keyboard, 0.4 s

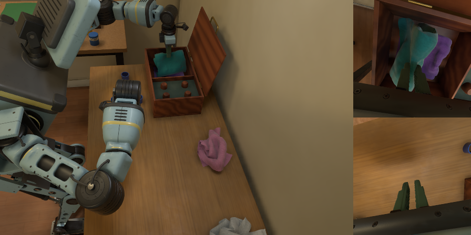R -105 789 618, 0 100 0, -18 0 98, 13. L 18 824 1165, 3 100 0, 17 -1 -98, 11. Base. Camera 959, 5 74 67, 100 -7 0

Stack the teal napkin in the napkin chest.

L> d5 f29 s27 j2 x4
